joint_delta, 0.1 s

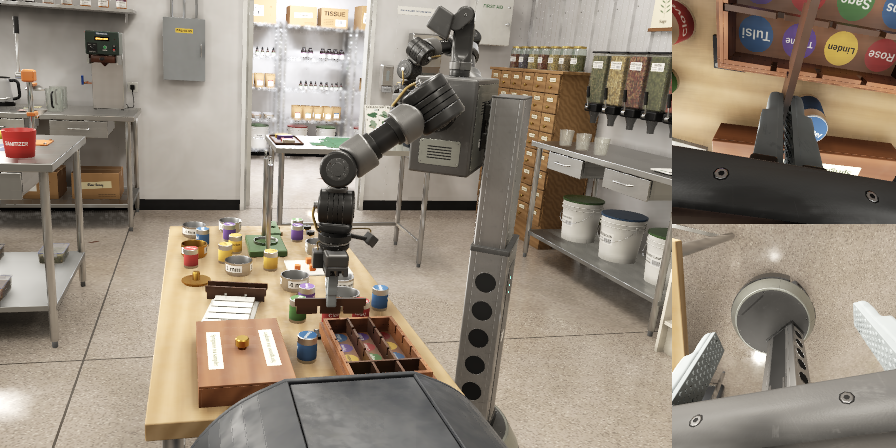R joints 161 57 -140 144 -73 31 -166, 319 -380 383, 0 0 -100, -48 -88 0, 110. L joints 65 112 -105 91 -52 8 103, 115 740 117, 0 0 -100, -53 85 0, 4. Torso joints 814. Base. Camera -357 1881 625, 37 -89 -26, -92 -40 6

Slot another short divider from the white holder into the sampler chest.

R494500499502503492502500 L527542436478529519459496 T504 B500500500
